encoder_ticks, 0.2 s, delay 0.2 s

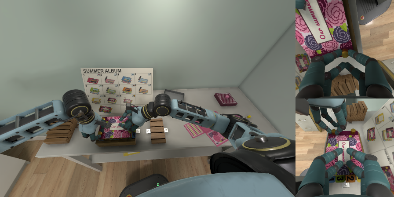R joints 25 45 -46 129 61 -56 78, 398 -7 101, 25 73 -63, 95 -32 0, 8, tips 18 -12 131, 19 12 131, -19 11 131, -19 -12 131. L joints 76 41 -85 117 -105 95 -138, 403 123 88, 5 8 -100, -83 55 0, 10, tips 18 13 130, 19 -12 130, -19 -3 130, -19 6 130. Torso joints 668. Base. Head -20 49. Camera 124 -29 565, 62 -23 -75, -34 -94 0
2333,2560,1526,3511,2740,1412,2930,8,18,-12,131,19,12,131,-19,11,131,-19,-12,131,2914,2517,1086,3383,856,3128,476,10,18,13,130,19,-12,130,-19,-3,130,-19,6,130,668,0,0,2048,1820,2602

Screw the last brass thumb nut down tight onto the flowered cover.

2330,2557,1521,3503,2738,1414,2926,7,18,-12,131,19,12,131,-19,10,131,-19,-8,130,2915,2519,1087,3380,856,3130,472,19,18,19,131,19,-18,130,-19,-8,131,-19,11,130,667,0,0,2048,1820,2602
